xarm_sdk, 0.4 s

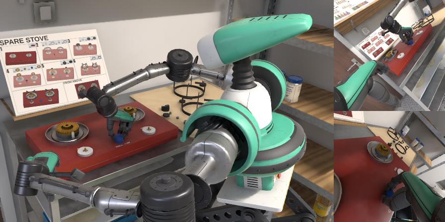R 497 34 79, 1 1 -100, -21 -98 -1, 15, tips 23 30 123, 23 56 124, 6 63 126, -10 43 56, -22 42 51. L 480 381 120, 23 -32 -92, -52 76 -39, 90, tips 15 6 125, 21 -99 126, 4 -99 125, -12 -100 122, -28 -99 104. Base. Camera -115 938 729, 38 -81 -44, -89 -44 5
right.set_servo_cartesian([496.8, 34.0, 79.3, -179.3, -0.6, -12.2])
right.set_gripper_position(130)
right.move_thumb(23.1, 29.7, 123.3)
right.move_index(22.7, 55.5, 123.8)
right.move_middle(6.3, 63.3, 125.6)
right.move_ring(-9.9, 43.0, 55.7)
right.move_little(-21.6, 41.5, 51.0)
left.set_servo_cartesian([480.4, 381.2, 119.7, -157.0, 0.3, -145.2])
left.set_gripper_position(796)
left.move_thumb(15.4, 5.8, 124.8)
left.move_index(21.0, -99.5, 125.7)
left.move_middle(4.1, -98.8, 125.2)
left.move_ring(-12.4, -99.9, 121.6)
left.move_little(-28.0, -99.3, 104.4)
base.move(0.0, 0.0, 0.0)

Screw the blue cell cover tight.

right.set_servo_cartesian([489.5, 37.3, 79.4, -179.5, -0.1, -12.1])
right.set_gripper_position(144)
right.move_thumb(23.0, 28.2, 123.4)
right.move_index(22.8, 56.7, 123.7)
right.move_middle(5.6, 64.2, 125.6)
right.move_ring(-10.1, 42.9, 55.6)
right.move_little(-20.9, 40.7, 52.0)
left.set_servo_cartesian([478.6, 381.9, 120.3, -156.9, 0.4, -145.3])
left.move_thumb(15.4, 5.9, 124.9)
left.move_index(21.0, -99.6, 125.6)
left.move_middle(4.1, -99.0, 125.2)
left.move_ring(-12.4, -99.7, 121.6)
left.move_little(-28.1, -99.9, 104.7)
base.move(-0.1, 0.1, 0.0)
